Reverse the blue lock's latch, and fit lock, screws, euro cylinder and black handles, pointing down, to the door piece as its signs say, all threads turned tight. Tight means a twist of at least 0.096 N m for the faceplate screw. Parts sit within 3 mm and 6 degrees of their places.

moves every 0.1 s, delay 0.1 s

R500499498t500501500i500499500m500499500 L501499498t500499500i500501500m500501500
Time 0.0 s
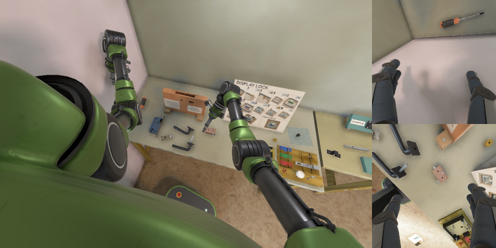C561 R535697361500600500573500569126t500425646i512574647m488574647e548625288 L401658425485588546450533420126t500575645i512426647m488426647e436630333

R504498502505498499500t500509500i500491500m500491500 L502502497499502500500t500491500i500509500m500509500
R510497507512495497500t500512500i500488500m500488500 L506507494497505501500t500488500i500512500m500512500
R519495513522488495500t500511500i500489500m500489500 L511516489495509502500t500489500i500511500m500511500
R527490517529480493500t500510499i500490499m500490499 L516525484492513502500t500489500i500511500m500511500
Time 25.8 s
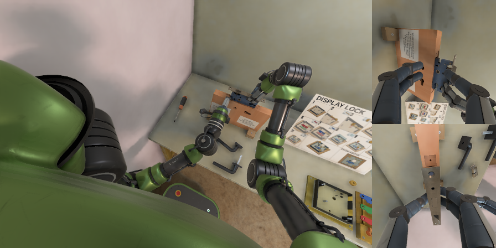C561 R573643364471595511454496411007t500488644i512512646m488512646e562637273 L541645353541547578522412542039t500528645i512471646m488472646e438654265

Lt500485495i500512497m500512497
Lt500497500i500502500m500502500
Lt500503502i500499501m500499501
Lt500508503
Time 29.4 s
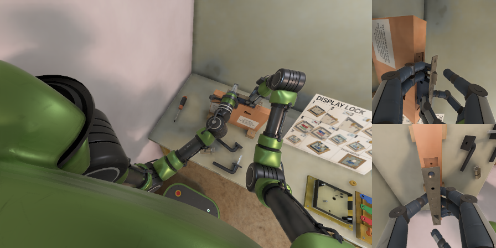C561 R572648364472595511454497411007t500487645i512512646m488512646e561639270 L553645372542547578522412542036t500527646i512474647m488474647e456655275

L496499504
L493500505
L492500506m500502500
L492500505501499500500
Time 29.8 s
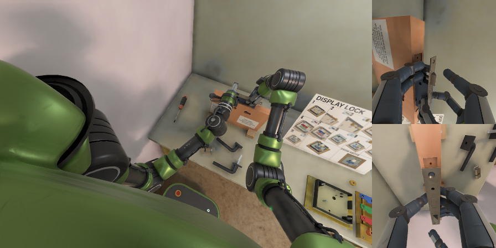C561 R572648365471595511454497411007t500487645i512512646m488511646e561639271 L552645373543548577523412542037t500527646i512473647m488472647e456655275

Lm500503500
Lm500504500
hold
hold
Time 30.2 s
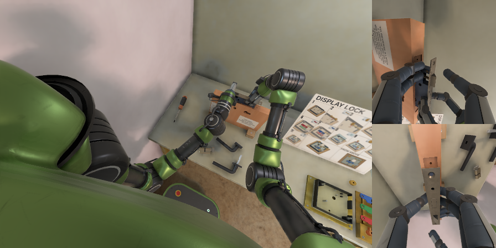C561 R572648365471595512454497411007t500487645i512512646m488511646e561638271 L551645374543548577522412542037t500527646i512474647m488472647e455655275

Lm500505500
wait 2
L493500505m500505500
L490500506
L488500507
L486500509m500506499
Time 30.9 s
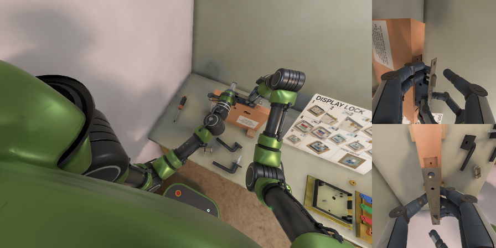C561 R571648365471595512454497411007t500487645i512512646m488511646e560638271 L551645374544548576522412542037t500527646i512474647m488473647e454655275

L486500509
hold
hold
hold
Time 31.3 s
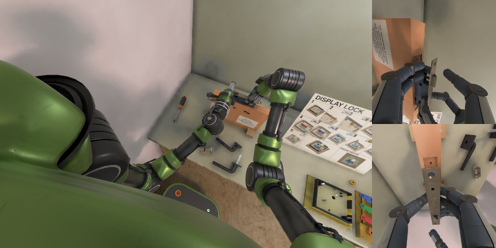C561 R571648366471595512454497411007t500487645i512512646m488511646e560638272 L550645374545547576520412543037t500527646i512474647m488473647e454655275

hold
hold
Lm500506499
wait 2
L491501506
L494501502
L497501497
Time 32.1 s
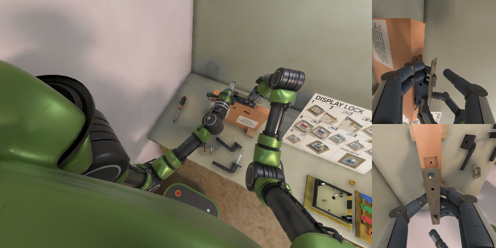C561 R571648366471595512454497411007t500487645i512512646m488511646e560638272 L550645374545547576520412543036t500527646i512474647m488474646e454655275

L497501492
L493500484
L490499477m500501500
L491499480m500496501
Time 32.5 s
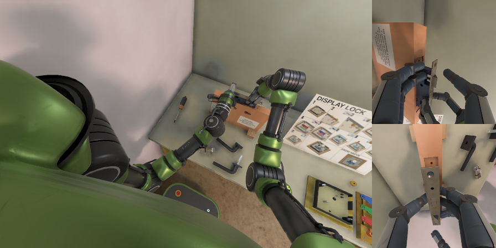C561 R572648364472595511454497411007t500487645i512512646m488511646e561639270 L550645371542547577522412542034t500527646i512474647m488479646e453655272

L494499487
Lm500496501
hold
hold
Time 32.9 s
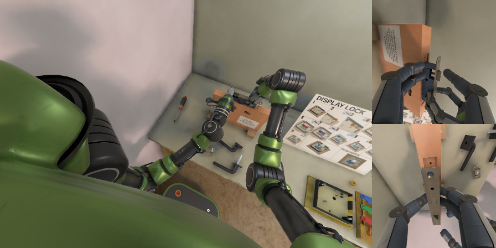C561 R572648364472595511454497411007t500487645i512512646m488511646e561639271 L548645367542547578522412541036t500527646i512474647m488475647e450655271

Lm500499500
hold
hold
L500497500493500501500t500491500i500509500m500506500
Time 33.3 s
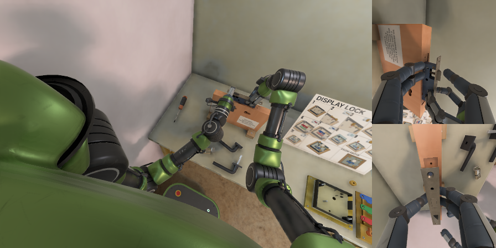C561 R572648364472595511454497411007t500487645i512512646m488511646e561639270 L548645367542547578522412542036t500527646i512474647m488474647e450655271

L501494501486501503500t500494500i500505500m500505500
L503490502477502504500t500491497i500507498m500508498
L505488502472504506500t500497500i500504500m500504500
L507487502467505507500t500496500i500505500m500505500
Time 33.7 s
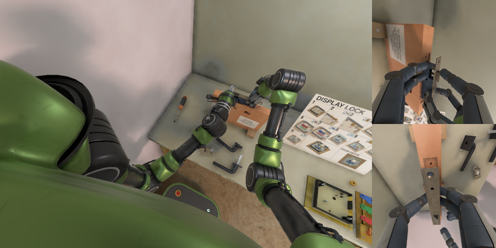C561 R572648364472595511454497411007t500487645i512512646m488511646e561639270 L549643368540563567525423558021t500518644i512481646m488481646e456655275

L508486502463506508500
L509485501460507508500t500493498i500506498m500507498
L509484502459507508500t500482492i500514494m500515494
L507487501464506508500t500496499i500503499m500504499
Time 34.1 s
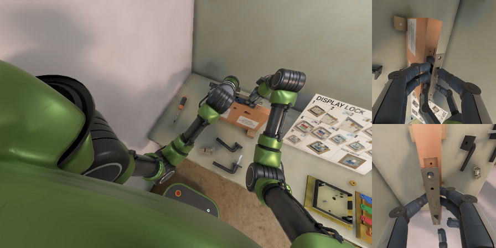C561 R572648364472595511454497411007t500487645i512512646m488511646e561639270 L551640369536587533535455582005t500511643i512488645m488489645e472650290

L504493501472505506500t500494498i500506499m500505499
L502499499482503504500t500510505i500493504m500493504
L500503499
L499505498t500508503i500494502m500494502
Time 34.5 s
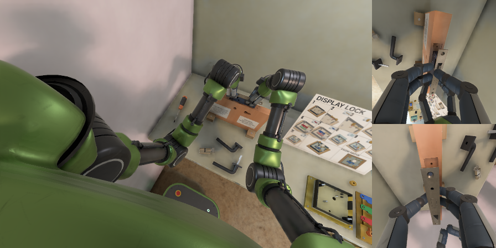C561 R572648364472595511454497411007t500487645i512512646m488511646e561639270 L552639369532594509540478589008t500512644i512488646m488488646e480645301

L499507498
L499509498
R500497499 L499512499
L499513499499500499500
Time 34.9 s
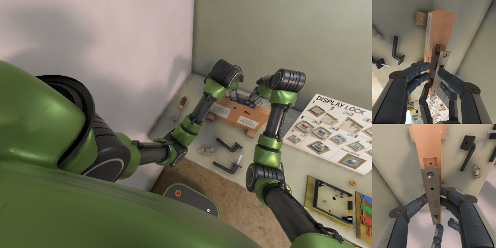C561 R572648364472595511454497411007t500487645i512512646m488512646e561639270 L552642369532595508541479589014t500516645i512485647m488485647e479646300

R500495499 L498514499497500498500
R500494499 L498514499492501497500
R501493499 L497513499486503496500
R501493499i500476488 L498511500481505496500
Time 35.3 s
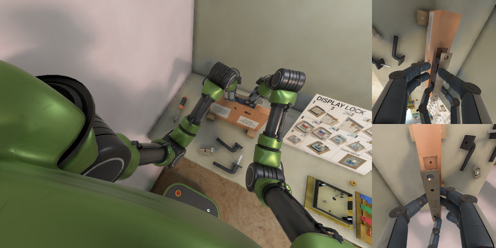C561 R572648364472595511454497411007t500487645i512512646m488512646e561638270 L552646369534594501541484590015t500517645i512485647m488485647e478646300

R502493499 L497510501477507496500
R502492499 L497511501476508497500t500498500
L497512500475509498500t500498500
R503491499 L496515499475510500500t500498501
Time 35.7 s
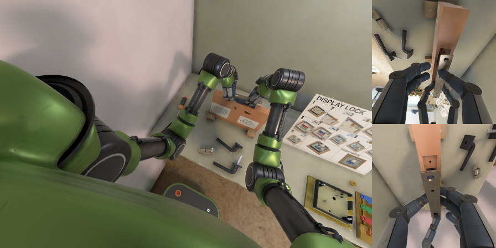C561 R571648364472595511454497411007t500487645i512512646m488512646e561638271 L552646370538589477548502588014t500516645i512485647m488485647e479642309

R503491499 L496516499475510501500
Rt500530482i500477489m500476488 L495517498476511502500
L495517497476512504500
L495515497480510504500t500504503
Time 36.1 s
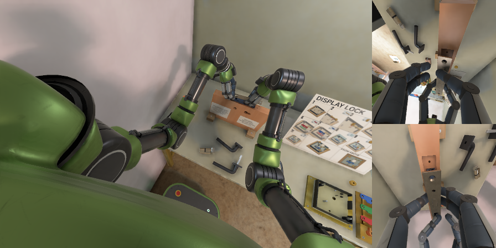C561 R571648364472595511454497411007t500488644i512512646m488513647e561639271 L552646371535581453558521579010t500511643i512485647m488485647e481637318

L495515496484508505500t500505504
L496513496489505505500t500507505
R504493500 L497510497494503506500t500509505
R504495500 L498502498498501507500t500511505
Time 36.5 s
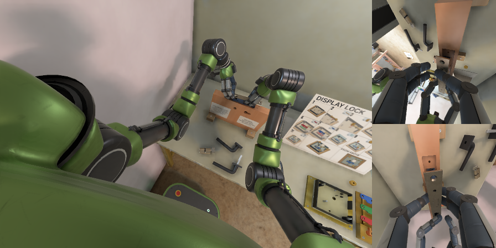C561 R571648364472595511454497411007t500489644i512513646m488514648e561639271 L551646371529576441562532572008t500510644i512485647m488485647e483632323

R503498500 L500492499501500508500t500512505
R503499499 L504483501503500509500t500513505
R503499499 L508476503505500510500t500512503
L509476503505500509500
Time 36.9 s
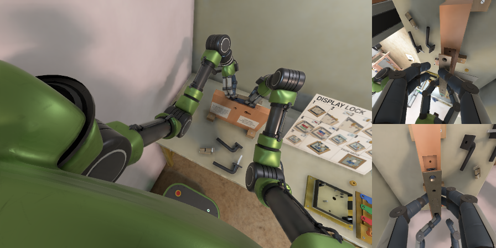C561 R572648364472595511454497411007t500488644i512513646m488513647e561638270 L552642371522579443559536572018t500520648i512485647m488485647e486629325

Lt500504500
L503491499t500496498
L500496498t500493497
hold
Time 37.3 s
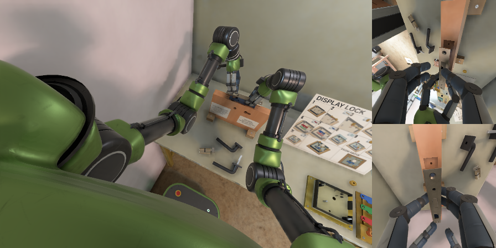C561 R572648364471595511454497411007t500489644i512513646m488513647e561639270 L553638372518582445558536573018t500520647i512485647m488485647e489626326

Lt500496499
R500499499
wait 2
L508500497503501501500t500505500i500495500m500495500
L517502496506501502500t500511500i500489500m500489500
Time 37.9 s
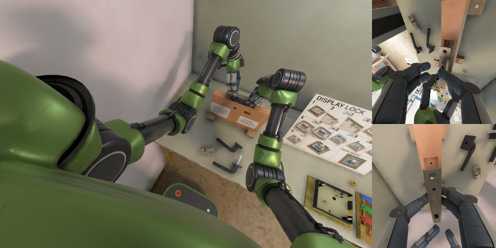C561 R572648364471595511454497411007t500489644i512513646m488513647e561639270 L553638372518582445558536573014t500516646i512485647m488485647e489626326

L522510495507501503500
L521519495
L513524494
L505523493
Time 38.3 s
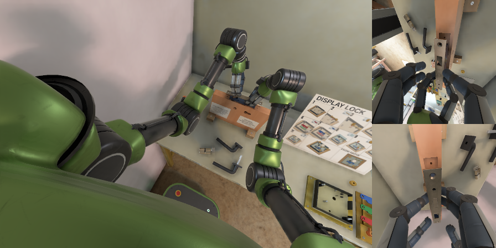C561 R572648364471595511454497411007t500489644i512513646m488513647e561639270 L560642371515585450557533575035t500527646i512475647m488475647e492626324

L498516489
L494508487
L491503488
L490501493
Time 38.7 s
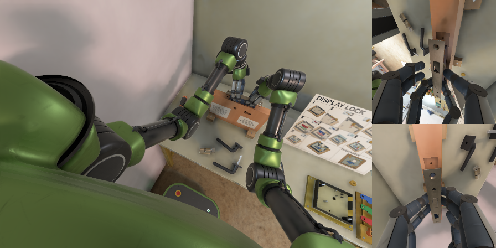C561 R572648364471595511454497411007t500489644i512513646m488513647e561639270 L560647368515586451557533575037t500528646i512474647m488474647e491629321

L489501497
L487501500
L486501502t500495499
L486501503t500493499
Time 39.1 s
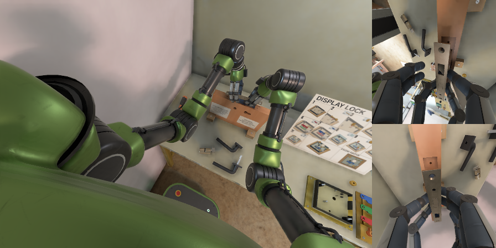C561 R571649364471595511454496411007t500489644i512513646m488514647e560639270 L557647368515586451557532575041t500532646i512474647m488474647e489631320

L486501503t500491498
L486501504500500501500t500489498
L485501503t500487497
L485500500t500485497
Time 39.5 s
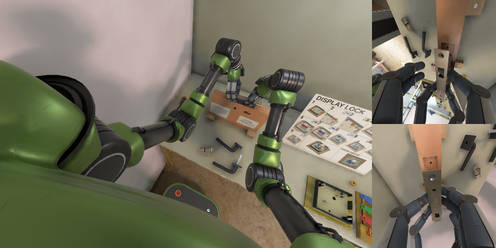C561 R571649364471595511454496411007t500489644i512513646m488514647e560639270 L554647369516586451558532575044t500535647i512474647m488474647e487631321

L486500495t500483497
L488499490t500481496
Ri500475487m500475487 Lt500480496
L496500491t500478495
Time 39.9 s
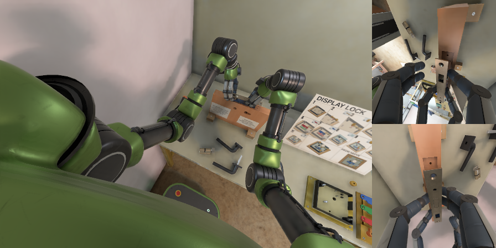C562 R572649363471595511454496411007t500490644i512514647m488515648e560639269 L550647369516586452557531576044t500535646i512474647m488474647e486632320

L503500498t500478495
Rt500526484i500473486m500473486 L510500506t500477495
L514499511t500477495
L515498512t500480495
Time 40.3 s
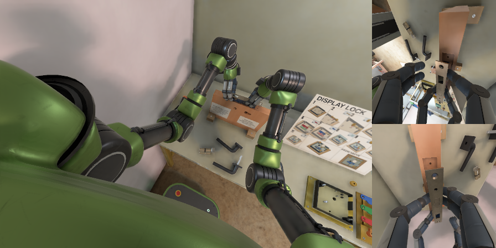C562 R572649363472595511454496411007t500490643i512514647m488515647e561639269 L552647371515586452557532576035t500526645i512474647m488474647e487630322

L511498508t500487496
Lt500494498
Lt500501500
Lt500504501
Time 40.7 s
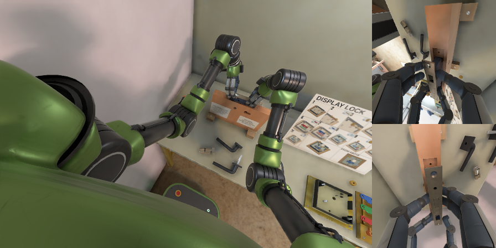C561 R572648364471595511454497411007t500490643i512514646m488515647e561639270 L555647374515586451557533575021t500512642i512474647m488474647e489628324

Lt500506502
Lt500508503
Rm500474488 Lt500508503
Lt500508502
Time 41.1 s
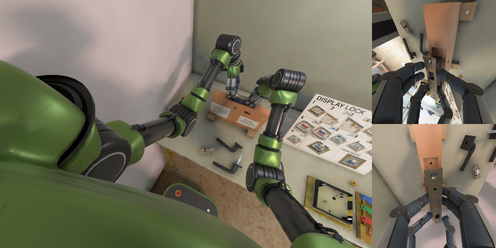C561 R572648364471595511454497411007t500490644i512514646m488514647e561639270 L555647374515586451558533575029t500520644i512474647m488474647e489627324

Lt500506501
hold
hold
hold
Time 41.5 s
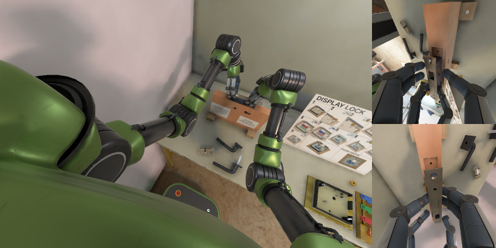C561 R572648364471595511454497411007t500490644i512514646m488514647e561639270 L555647374515586451558533575035t500527645i512474647m488474647e489627324

R501498499499500504500
R502497500498500507500
R503497500498500507500
hold
hold
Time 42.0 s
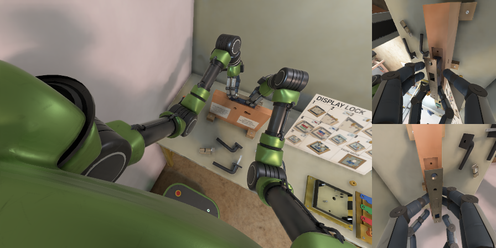C561 R572648364466594509454492411007t500490644i512514646m488514647e563637271 L555647374515586451558533575036t500527645i512474647m488474647e489627324

hold
hold
hold
hold
L504498496501500502500
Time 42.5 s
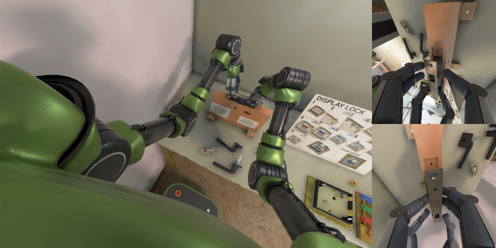C561 R573648364465593509454492411007t500490644i512514646m488514647e563637271 L555647374515586451558533575036t500527645i512474647m488474647e489627324

L509498493502499503500
L510497490502499504500
L508497488
L501498487501500502500
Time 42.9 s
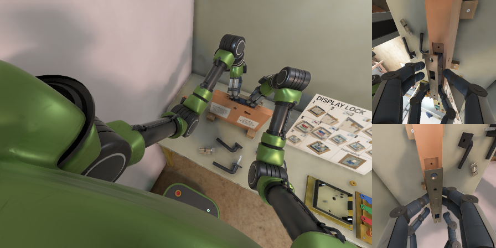C561 R572648364465593509454492411007t500490644i512514646m488514647e563637271 L558647372512587453556533576036t500527645i512474647m488474647e492627323

L495499487
L490499490
L488499494
L487499497
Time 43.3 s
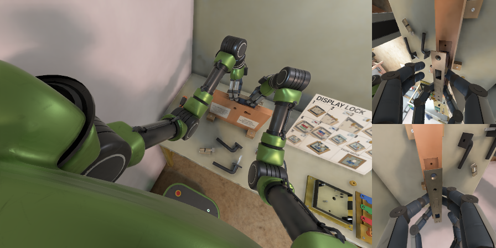C561 R572648364465593509455492411007t500490644i512514646m488515647e563637271 L556646369512588453556533576037t500528646i512474647m488474647e491629321

R500498499 L487500499
L488500499500500501500
L488500499t500495499
L489499495t500493499
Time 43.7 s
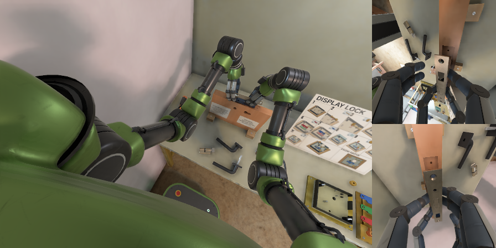C561 R572648364465593509455491411007t500490643i512514646m488515647e562637271 L553646369512588453556533576042t500533646i512474647m488474647e489630321

L489499492t500491498
L491499491t500489498
L494500494t500486498
L501500502t500483497
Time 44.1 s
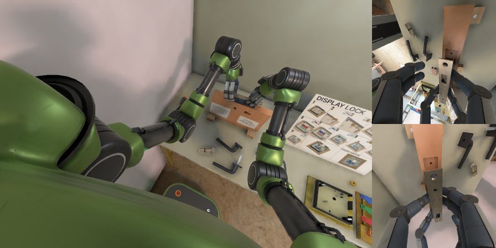C562 R572648364465593509455491411007t500490643i512514646m488515648e562638271 L551646368512588454556532576046t500537647i512474647m488474647e488632319

L507500511t500480497
L511500516t500480496
L512499516t500483496
L509499512
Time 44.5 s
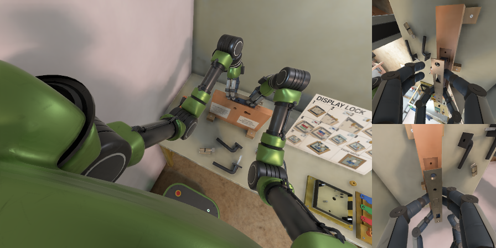C561 R572648364465593509455492411007t500490644i512514646m488515647e563637271 L554646372511588453556534576028t500519644i512474647m488474647e490628323

Lt500496499
L502499502t500501500
Lt500506502
Lt500510503
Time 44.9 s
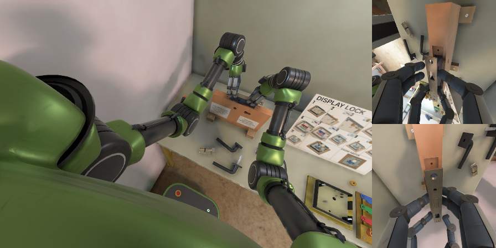C561 R572648364465593509454492411007t500490644i512514646m488514647e563637271 L556646374511588453556534576026t500517643i512474647m488474647e491626324

Lt500509502
Lt500506501
hold
hold
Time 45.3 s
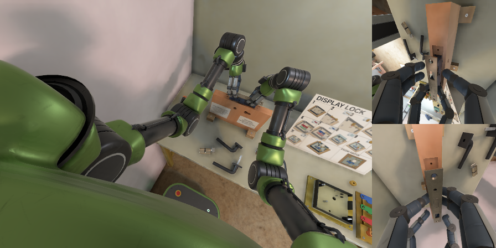C561 R572648364465593509454492411007t500490644i512514646m488514647e563637271 L556646374511588453556534576035t500526645i512474647m488474647e491626324

hold
L497500496500500499500
L495500492
L491500487
L489500485500500499500
